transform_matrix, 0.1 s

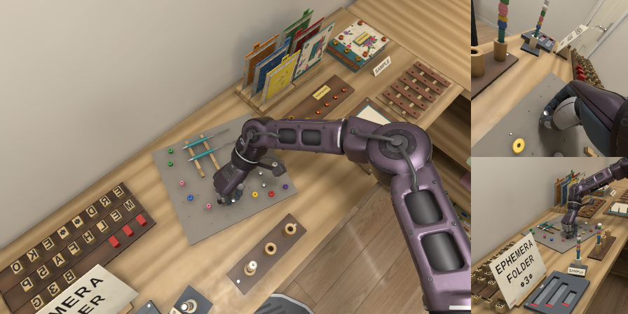R 476 -27 19, -20 -4 -98, -20 98 0, 3, tips 13 28 105, 13 51 106, 5 37 62, -8 34 56, -18 33 50. Camera 269 70 737, 39 -18 -90, -37 -93 3
matrix: -0.959 -0.199 -0.203 0.476 -0.194 0.980 -0.043 -0.027 0.208 -0.002 -0.978 0.019; gripper: 0.003; thumb: 0.013 0.028 0.105; index: 0.013 0.051 0.106; middle: 0.005 0.037 0.062; ring: -0.008 0.034 0.056; little: -0.018 0.033 0.050

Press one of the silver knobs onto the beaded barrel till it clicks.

matrix: -0.959 -0.199 -0.203 0.476 -0.194 0.980 -0.044 -0.027 0.208 -0.002 -0.978 0.022; gripper: 0.000; thumb: 0.013 0.033 0.103; index: 0.014 0.045 0.104; middle: 0.005 0.037 0.060; ring: -0.008 0.034 0.054; little: -0.018 0.033 0.048
